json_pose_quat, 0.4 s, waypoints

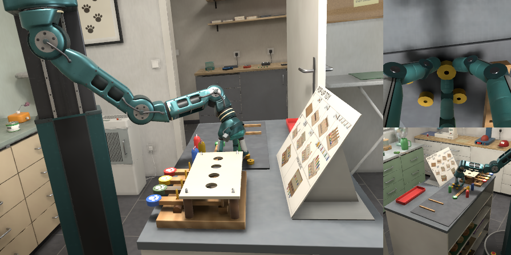R 202 526 23, 0 1 -100, -93 -37 0, 20, tips 0 -19 152, 15 9 152, -16 9 152. Base. Camera 1151 66 466, -91 30 -28, 34 94 -10
{"arm": {"position": [0.202, 0.526, 0.023], "rotation": [0.003, -0.828, 0.561, 0.001], "gripper": 0.020, "thumb": [0.000, -0.019, 0.152], "index": [0.015, 0.009, 0.152], "middle": [-0.016, 0.009, 0.152]}, "base": [0.000, 0.000, 0.000]}

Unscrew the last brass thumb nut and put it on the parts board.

{"arm": {"position": [0.202, 0.526, 0.022], "rotation": [0.003, -0.829, 0.559, 0.002], "gripper": 0.019, "thumb": [0.000, -0.020, 0.152]}, "base": [0.000, 0.000, -0.001]}
